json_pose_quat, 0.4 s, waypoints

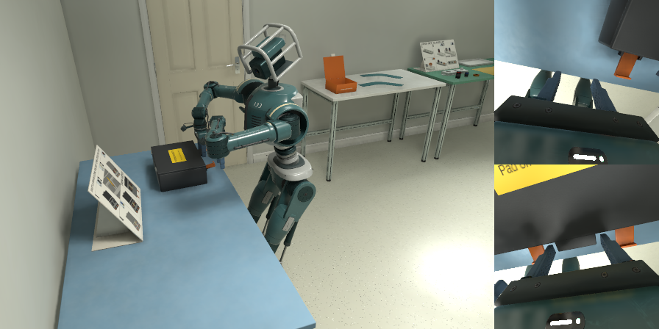R 328 -239 106, 1 0 -100, 0 -100 0, 86. L 281 -31 124, 0 0 -100, -1 -100 0, 57. Base. Camera 657 1550 945, -27 -85 -46, -95 32 -3
{"right": {"position": [0.328, -0.239, 0.106], "rotation": [0.001, -1.000, 0.001, -0.007], "gripper": 0.086}, "left": {"position": [0.281, -0.031, 0.124], "rotation": [0.001, 1.000, -0.005, -0.002], "gripper": 0.057}, "base": [0.000, 0.000, 0.000]}

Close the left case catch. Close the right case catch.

{"right": {"position": [0.292, -0.258, 0.111], "rotation": [0.008, -1.000, 0.005, 0.001], "gripper": 0.079}, "left": {"position": [0.291, -0.054, 0.122], "rotation": [0.001, 1.000, -0.009, -0.002]}}
